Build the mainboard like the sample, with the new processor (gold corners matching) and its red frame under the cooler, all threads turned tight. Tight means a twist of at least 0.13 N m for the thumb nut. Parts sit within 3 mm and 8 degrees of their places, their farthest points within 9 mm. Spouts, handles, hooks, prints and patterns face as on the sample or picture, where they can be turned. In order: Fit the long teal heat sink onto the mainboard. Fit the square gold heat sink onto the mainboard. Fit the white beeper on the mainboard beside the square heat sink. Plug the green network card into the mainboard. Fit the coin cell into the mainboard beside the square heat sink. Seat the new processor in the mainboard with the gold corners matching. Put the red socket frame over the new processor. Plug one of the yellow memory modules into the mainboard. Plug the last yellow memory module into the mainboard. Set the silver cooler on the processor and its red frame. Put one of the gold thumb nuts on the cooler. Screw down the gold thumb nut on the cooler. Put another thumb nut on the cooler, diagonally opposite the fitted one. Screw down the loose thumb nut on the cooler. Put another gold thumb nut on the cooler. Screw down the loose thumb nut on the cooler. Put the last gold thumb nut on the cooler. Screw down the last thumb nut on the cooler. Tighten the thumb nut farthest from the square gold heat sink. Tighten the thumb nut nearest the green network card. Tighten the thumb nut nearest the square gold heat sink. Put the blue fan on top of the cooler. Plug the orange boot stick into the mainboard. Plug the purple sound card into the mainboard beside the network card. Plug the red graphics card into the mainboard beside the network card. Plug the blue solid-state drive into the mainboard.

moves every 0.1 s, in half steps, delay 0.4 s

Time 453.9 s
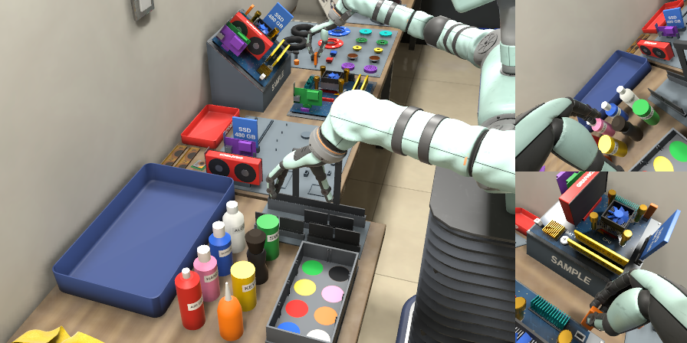C536 R539690667489594467406500533004t512531604i518547605m503547606e627662637 L512654441506600498594494466080t513510603i518411604m503410605e591610388

hold
R500498497
R500500497506502500500
R498504496508502499500
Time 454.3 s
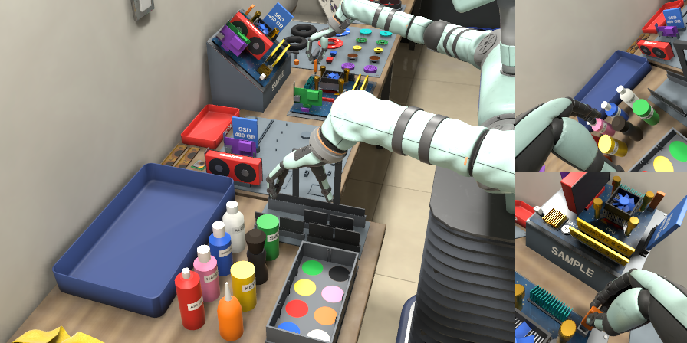C536 R539694667489594467406500534004t512531604i518547605m503547606e628664636 L512654441506600498594494466080t513510603i518411604m503410605e591610388

R500504497t502519492
R501506499
R501506499
R501504499
R501504499
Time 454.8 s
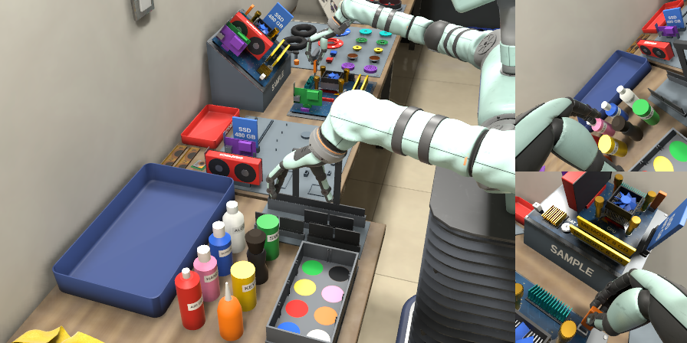C536 R539695667489595471406500535004t512531604i518547605m503547606e628664636 L512654441506600498594494466080t513510603i518411604m503410605e591610388

R501504499
R503504500
hold
hold
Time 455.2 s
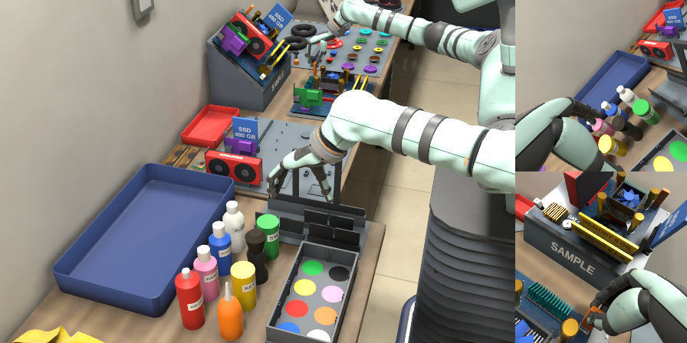C536 R539697667489595471406499534004t513532604i518548605m503547606e628665636 L512654441506600498594494466080t513510603i518411604m503410605e591610388

R503496500
R503490500
R501486499
R501482499
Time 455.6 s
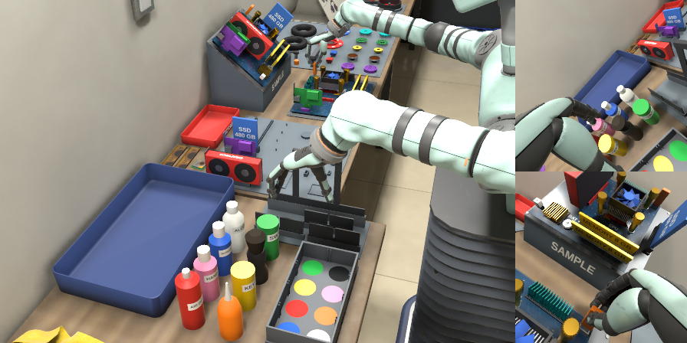C536 R539697667488595471406499534004t513532604i518548605m503547606e628665636 L512654440506600498594494466080t513510603i518411604m503410605e591610388

R503486497
hold
hold
hold
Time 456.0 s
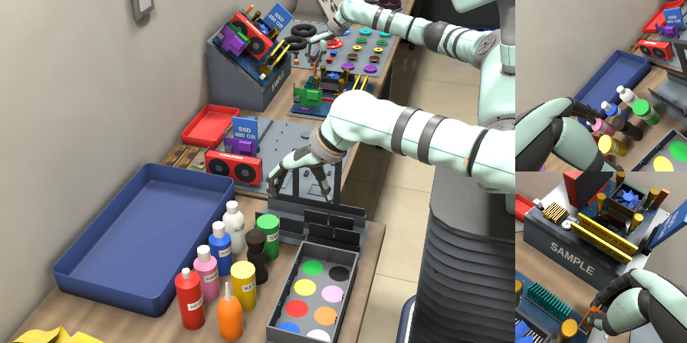C536 R539696667489595471406500534004t513532604i518548605m503547606e628665636 L512654441506600498594494466080t513510603i518411604m503410605e591610388

hold
hold
R501496496
hold
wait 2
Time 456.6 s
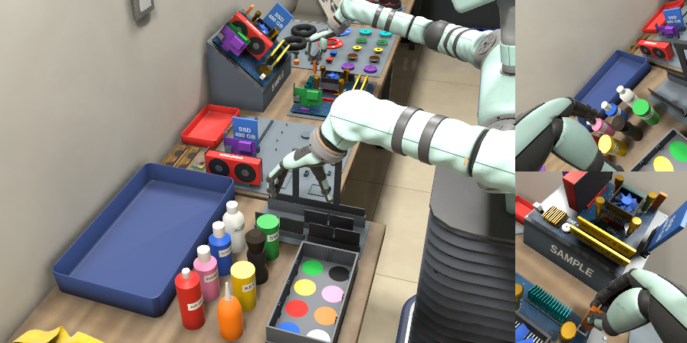C536 R539695667489595471406499534004t513532604i518548605m503547606e628664636 L512654441506600498594494466080t513510603i518411604m503410605e591610388

R504500501500494503500
R504504501502488504500
R503504500500492503500
R503504500
R503504500
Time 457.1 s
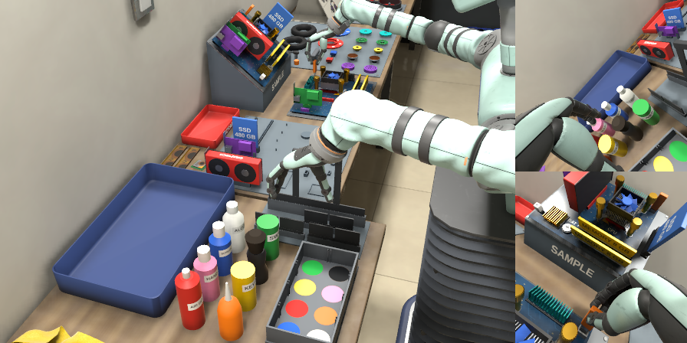C536 R539695667489595471406499534004t513532604i518548605m503547606e628664636 L512654441506600498594494466080t513510603i518411604m503410605e591610388

R504504498
R503504497
R501504499
hold
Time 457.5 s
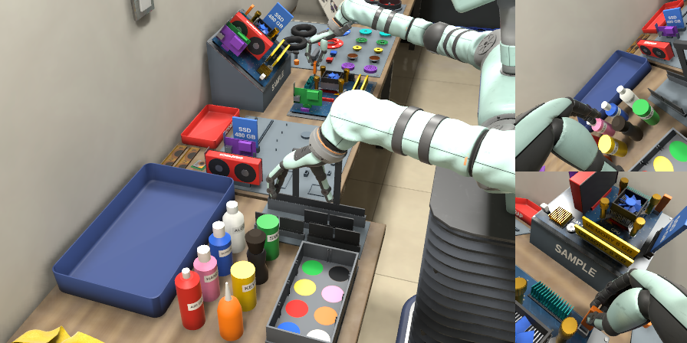C536 R539696667488595470404498529004t513532604i518548605m503547606e628665636 L512654441506600498594494466080t513510603i518411604m503410605e591610388

hold
R503496500
R503490500
R501486499
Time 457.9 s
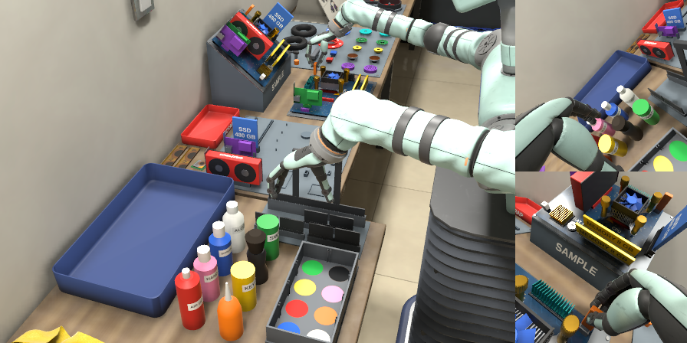C536 R539697667488595470404497529004t513532604i518548605m503547606e628666636 L513654440506600498594494466080t513510603i518411604m503410605e591610388

R501486499
R501488499
hold
hold
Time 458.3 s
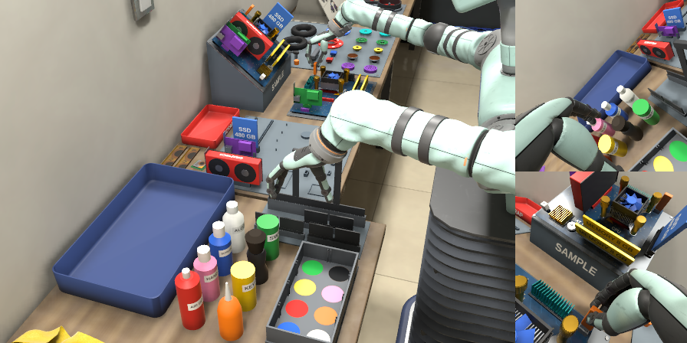C536 R539697667488595470404498529004t513532604i518548605m503547606e628666636 L512655441506600498594494466080t513510603i518411604m503410605e591610388

hold
R503502500
R503508500
R501508499
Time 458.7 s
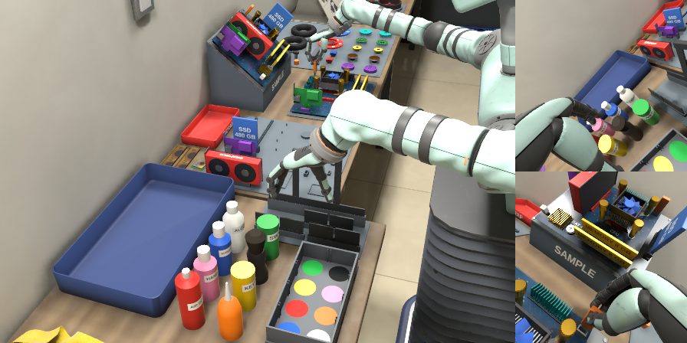C536 R539695667489595470404498529004t513532604i518548605m503547606e628665636 L512654440506600498594494466080t513510603i518411604m503410605e591610388

R501504499
R501504499
R503506497
hold
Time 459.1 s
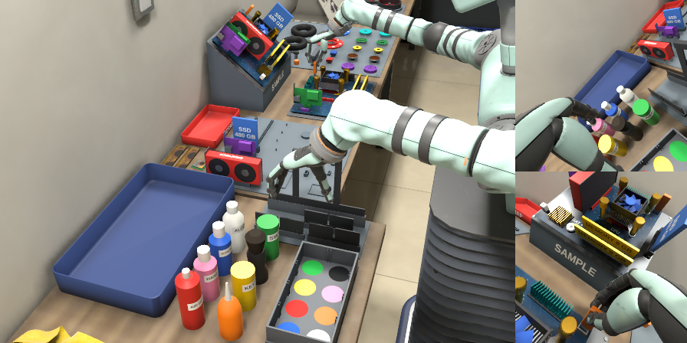C536 R539697667488595470404497529004t513532604i518548605m503547606e628665636 L512654441506600498594494466080t513510603i518411604m503410605e591610388

hold
hold
R503506500t503527487i498482492m501488494
R503510500t504533481i498478488m501486492
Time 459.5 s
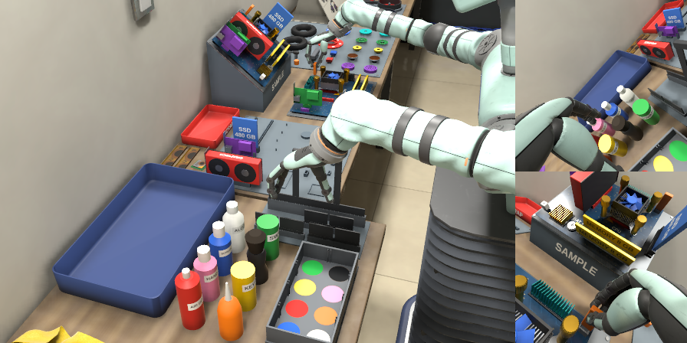C536 R539697667488595471404497529004t513532604i518548605m503547606e628666636 L513654440506600498594494466080t513510603i518411604m503410605e591610388

R503512500t504534480m501485492
R503514500i496478488
R503518500m499486493
R503518500
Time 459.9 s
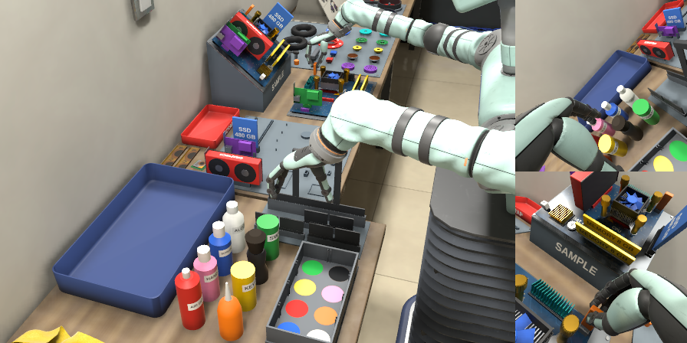C536 R539698667488595471404497529003t513532604i520547605m503547605e628666636 L512654440506600498594494466080t513510603i518411604m503410605e591610388

R503518500500500497500
hold
hold
R501518501t503537478i498476487
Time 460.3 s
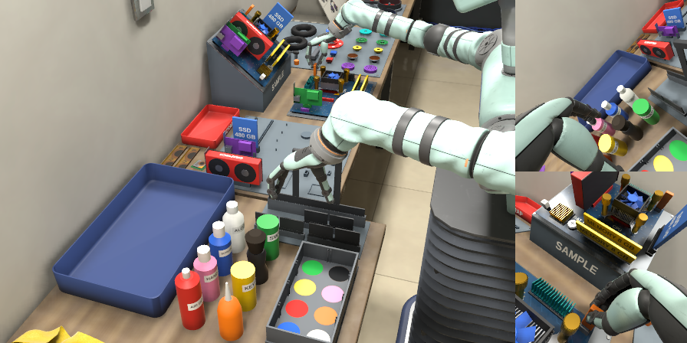C536 R539698667488595471405497529002t514532604i518547605m507547605e628667635 L513655440506600498594494466080t513510603i518411604m503410605e591610388

R503522503t504537476i498476486m497485492
R503526503t504538475
R504528504m498485492
R503532505
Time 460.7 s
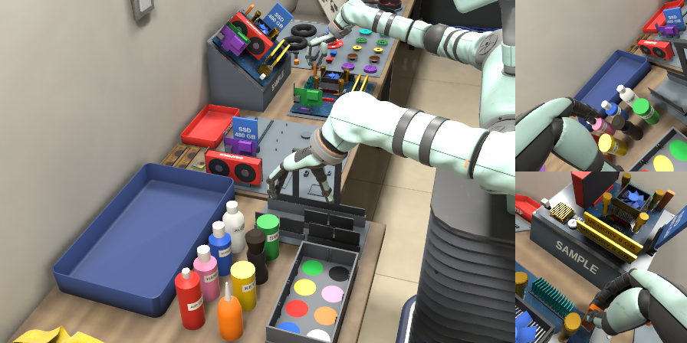C536 R539699667488595471405497530002t515532604i519547605m508547605e627667635 L513655440506600498594494466080t513510603i518411604m503410605e590610388

R503536505
R503532505
hold
hold
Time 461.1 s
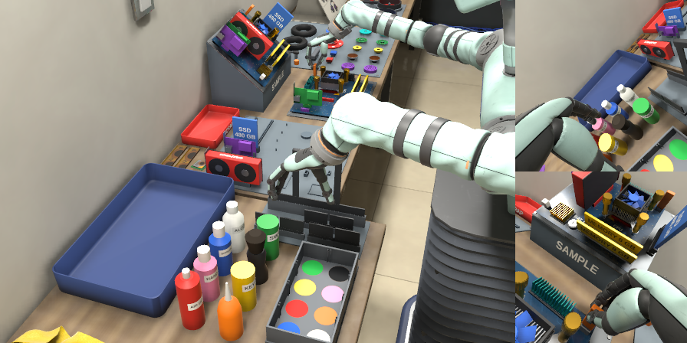C536 R539699667488595471404497529002t514533604i517548605m503547605e627667635 L513655439506600498594494466080t513510603i518411604m503410605e590610388

hold
R503512500
R504496498t503530484i499481491m500488494
R501494499t501511496i500493497m500496498
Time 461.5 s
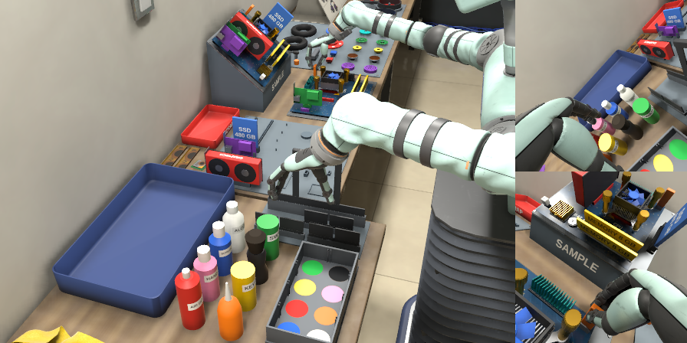C536 R539700667487595471404496529002t515533604i517548604m505547605e626668635 L513655439505600498594494466080t513510603i518411604m503410605e590610388

R503494497t501500500i500501500m499500500
R504492498t500500499m499501500
R504490498t500499500i499502500m500502500
R503474497t500499499i500502499m500502499
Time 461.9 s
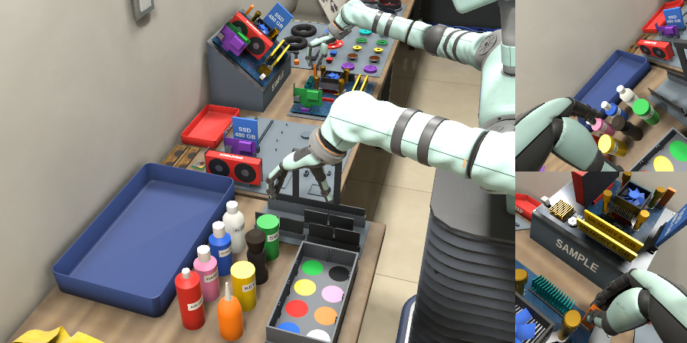C536 R539699667489595471404498529003t515532604i518548605m506547605e627667635 L512655441506600498594494466080t513510603i518411604m503410605e590610388

R501456496t500498499m500502499
R498440487501496501500t499493499i500506500m500506499
R491436474504492504500t499494500i500505501m499505500
R480450453509484508500t499495501i500503501
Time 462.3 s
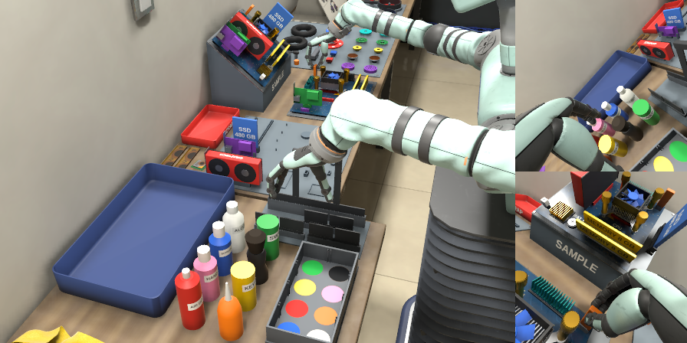C536 R539698667489595470404498530008t514530604i517551605m505550606e628666636 L512654441506600498594494466080t513510603i518411604m503410605e591610388

R470472434512474511500t499498501
R465486421515470513500
R462492419515470513500
R462494416515470513500
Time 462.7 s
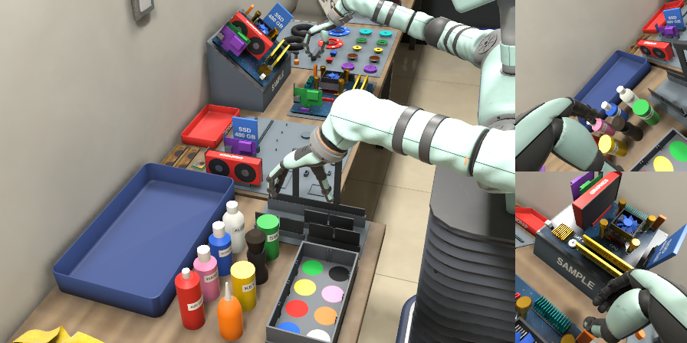C536 R538686663488595473403495525018t514524604i517555605m504555605e628662637 L513654441506600498594494466080t513510603i518411604m503410605e591610388

R462494416516470512500
R462496416518468510500
R462494416516468509500
R464496417516470509500
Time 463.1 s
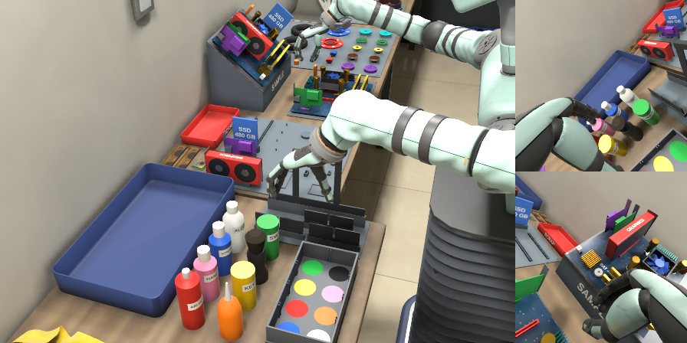C536 R529683647485597481401485502020t513523604i518555605m504555605e627664636 L512654441506600498594494466080t513510603i518411604m503410605e591610388

R462494416518470510500
R462494416519468509500
R464494414519468506500
R464494414519470506500
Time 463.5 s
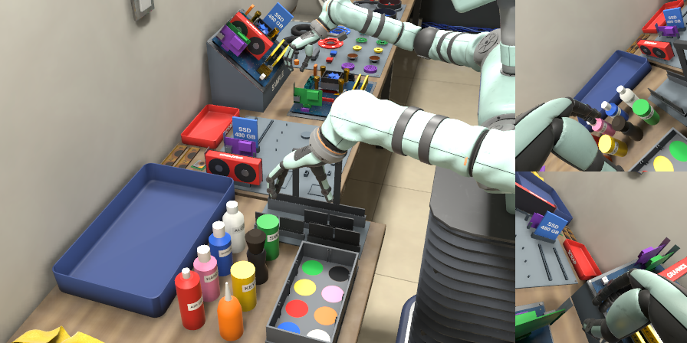C536 R520683628481598490405479476020t513523604i518555605m504555605e620668633 L512654440506600498594494466080t513510603i518411604m503410605e591610388

R462494416519470506500
R462496416520470504500
R461496415520470504500
R462494413520470504500
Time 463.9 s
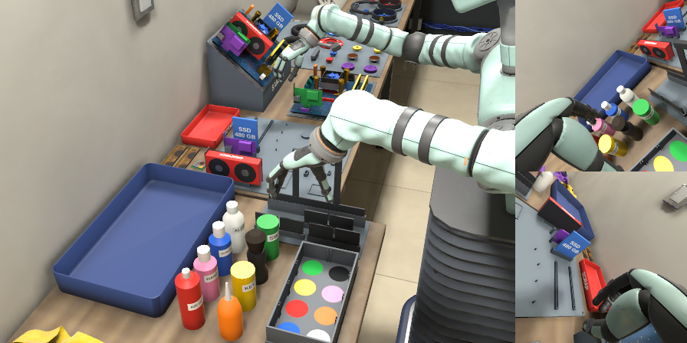C536 R511682610477597499415479452020t513523604i518555605m504555605e610669628 L512654440506600498594494466080t513510603i518411604m503410605e591610388

R462494413521472503500
R462494413523472501500
R462494413521470500500
R464494414521470500500
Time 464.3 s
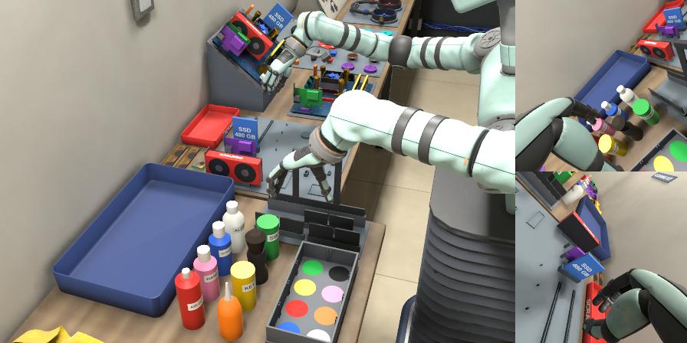C536 R502682591472596508429486431020t513523604i518555605m504555605e597668620 L512654440506600498594494466080t513510603i518411604m503410605e591609388

R464494417521472500500
R467494423520476502500
R472496432518480500500
R478508449514484499500
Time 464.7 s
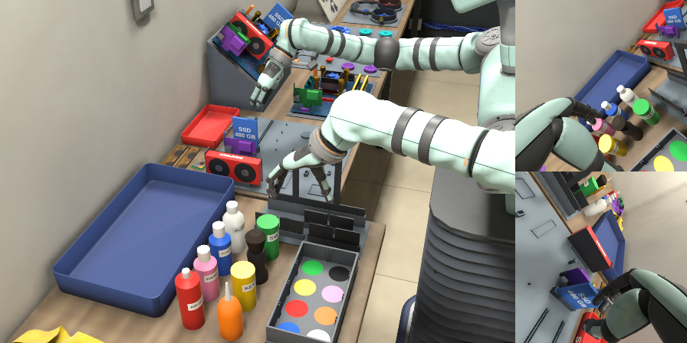C536 R493681572469593518447499415020t513523604i518555605m504555605e584664608 L512654440506600498594494466080t513510603i518411604m503410605e591609388

R485520463510488501500
R493526481506494500500
R500522494
R503512497
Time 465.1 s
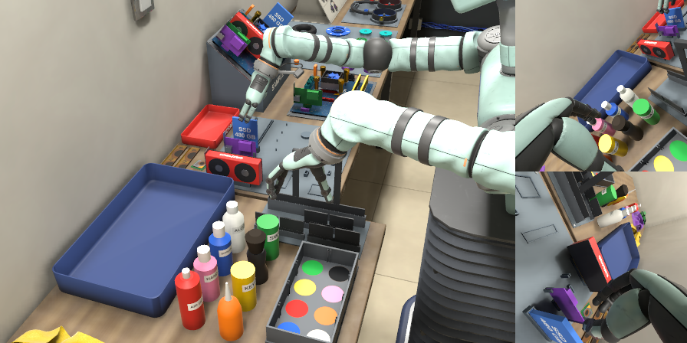C536 R485681556466590526463513408020t513523604i518555605m504555605e573657592 L512655440506600498594494466080t513510603i518411604m503410605e591609388

hold
hold
hold
hold
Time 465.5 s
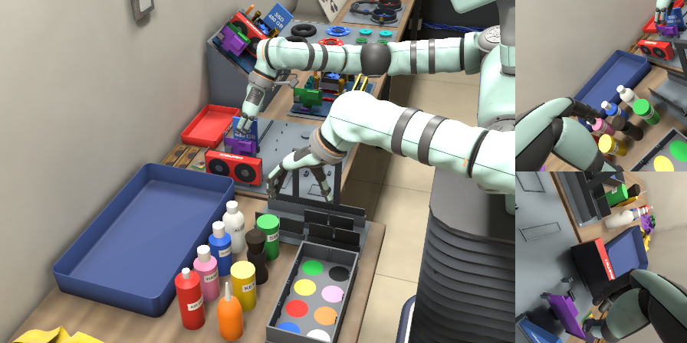C536 R483687552466590528467516407020t513523604i518555605m504555605e571658586 L512655440506600498594494466080t513510603i518411604m503410605e591609388

R504496504
R505496507
hold
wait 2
R503512500
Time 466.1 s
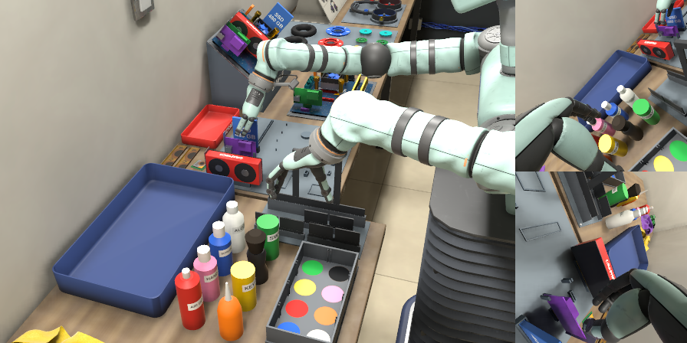C536 R483687552465590528467516407020t513523604i518555605m504555605e571658586 L512655440506600498594494466080t513510603i518411604m503410605e591609388

R503528500
R504534501
R504534501
R504532501
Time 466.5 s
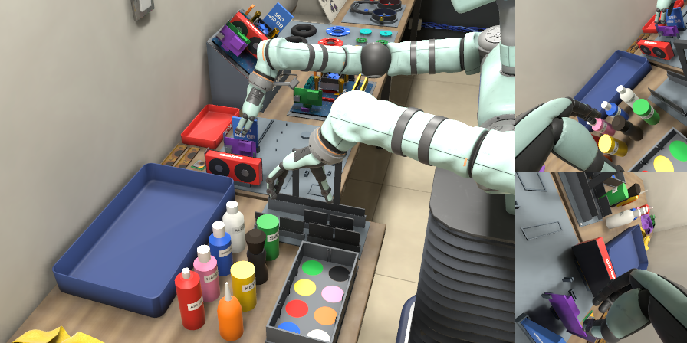C536 R483687553465590528467516407020t513523604i518555605m504555605e571658586 L512655440506600498594494466080t513510603i518411604m503410605e591609388

R504524501500500503500t500503500i500498500m500498500
R504512501t500505500i500496500m500495500
R501502501i500496500
R503500500t500505500i500495500m500495500
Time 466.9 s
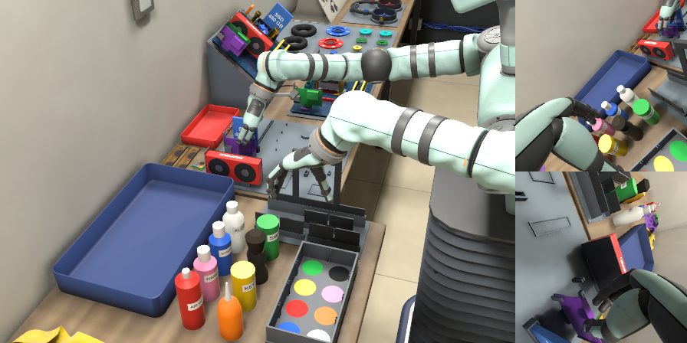C536 R483695553466590528467516407020t513523604i518555605m504555605e572662586 L512655440506600498594494466080t513510603i518411604m503410605e591609388

Rt500504500i500495500m500495500
R504498501t500501500i500495500m500495500
R503500503t500504498i500498499m500500499
Rt501511497i500496498m500499499
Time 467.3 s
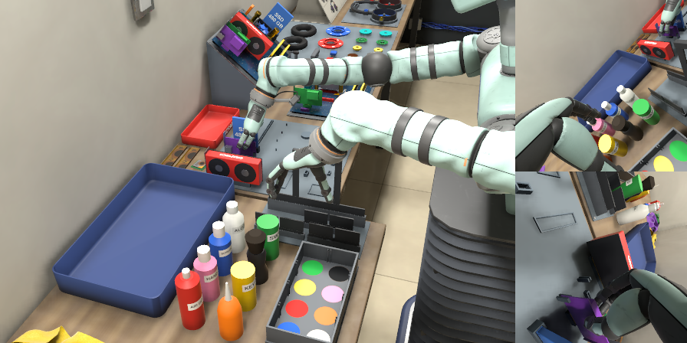C536 R483698553465589528466516407012t513527604i518552605m504551605e572664586 L512654440506600498594494466080t513510603i518411604m503410605e591609388

R503494503t501517494i500493497m500498498
R504478501m500496498
R503458500i499490497m500494498
R503434500i499490496
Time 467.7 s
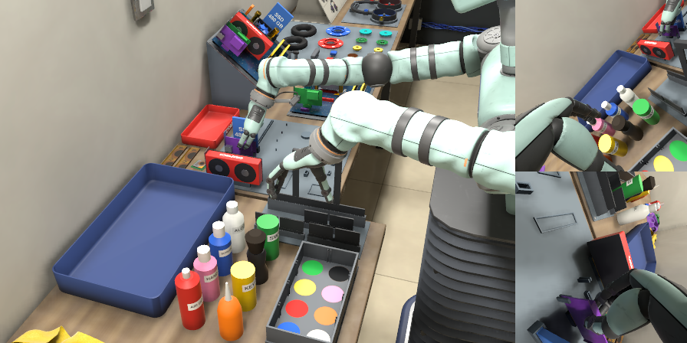C536 R483699553464589528467516407009t513527605i518549605m504549605e572665586 L512655440506600498594494466080t513510603i518411604m503410605e591609388

R506416502
R507406507
R512406511499500499500
R527420529
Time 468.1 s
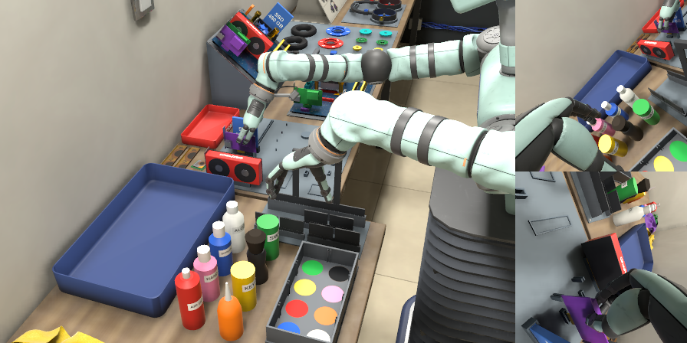C536 R483693553465589528467516407007t513530604i518550605m504550605e572663586 L512655440506600498594494466080t513510603i518411604m503410605e591610388

R544440553499500499500
R557468572497500497500
R566490582496500496500
R570504586496500496500
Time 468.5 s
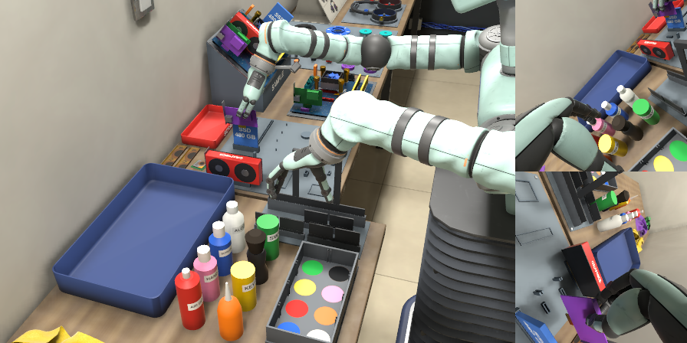C536 R485674554465590527467515407007t513530604i518550605m504549606e571653587 L512655440506600498594494466080t513510603i518411604m503410605e591609388

R570506586496500496500
R569506585497500495500
R569506585497500495500
R569508585496500496500
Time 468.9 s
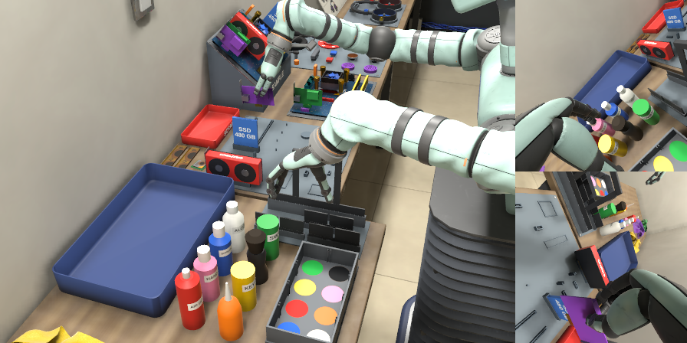C536 R497668570466591525467514407007t513530604i518550605m504549606e577654602 L512655440506600498594494466080t513510603i518411604m503410605e591609388

R570508586496500496500
R570512584497500495500
R567522581497500495500
R554544566
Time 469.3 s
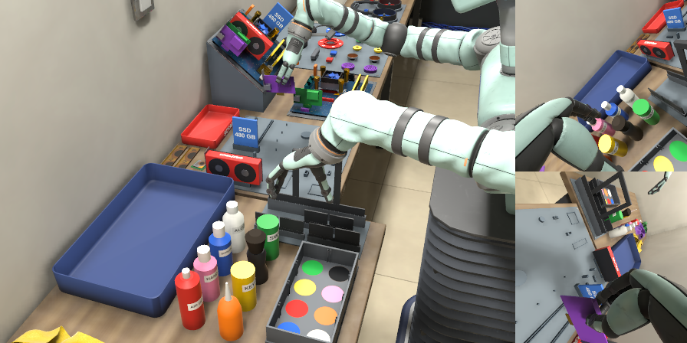C536 R512670588468592523467512406007t513530604i518550605m504549606e591658618 L512654440506600498594494466080t513510603i518411604m503410605e591609388

R540566549
R524572527
R510564509499500499500
R503548503
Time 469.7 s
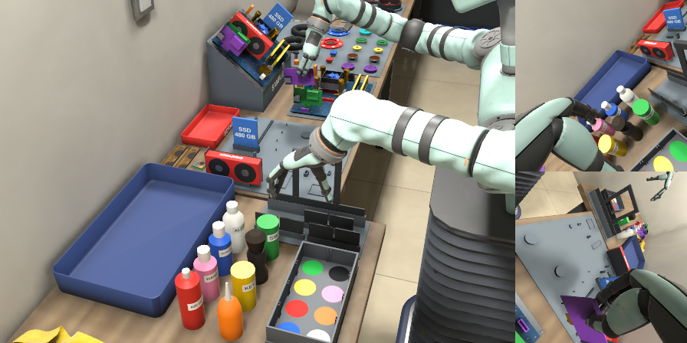C536 R526674606470593521467510406007t513530604i518550605m504549606e607660629 L512654440506600498594494466080t513510603i518411604m503410605e591609388

R503530500
R503512497e497516492
hold
R503498500t502513496m500493497
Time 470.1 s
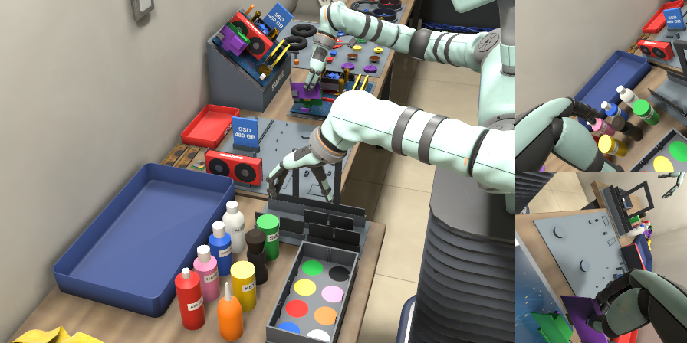C536 R530689611471594519468510406007t513530604i518550605m504549606e615668631 L512654440506600498594494466080t513510603i518411604m503410605e591610388

hold
hold
hold
R501496499
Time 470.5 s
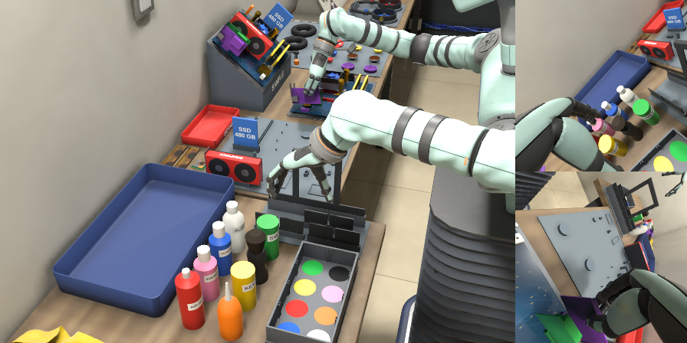C536 R530692611471594520468510406007t513530604i518550605m504549606e616671630 L512654440506600498594494466080t513510603i518411604m503410605e591609388

R500496497
hold
hold
hold
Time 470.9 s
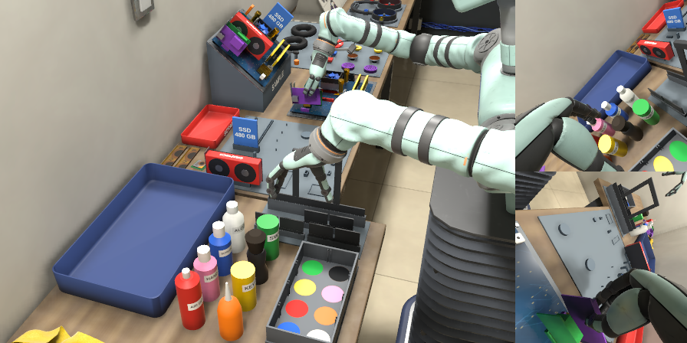C536 R530692611471594520468510406007t514529604i518549605m503548605e616671630 L512654440506600498594494466080t513510603i518411604m503410605e591609388

R503498500503494503500
R501500501506488505500
R500500500
R501500499t500514495i499491497m501495497
R503498500
